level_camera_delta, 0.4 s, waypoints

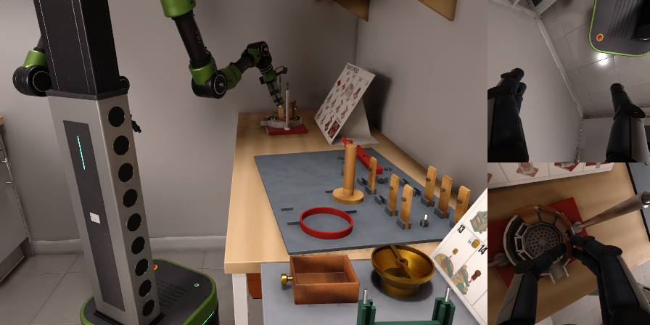R 144 331 1599, 33 87 -36, -25 -29 -92, 3, tips 0 -11 145, 12 10 146, -12 9 147. L -537 454 1536, 15 95 26, -49 30 -82, 126, tips 0 75 145, 12 -74 147, -12 -74 147. Base. Camera 1339, -1 36 93, 100 4 0

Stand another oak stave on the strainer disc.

R505504491502501508497t500509497i500492497m500491496 L500500500i500500500m500500500 B500500500
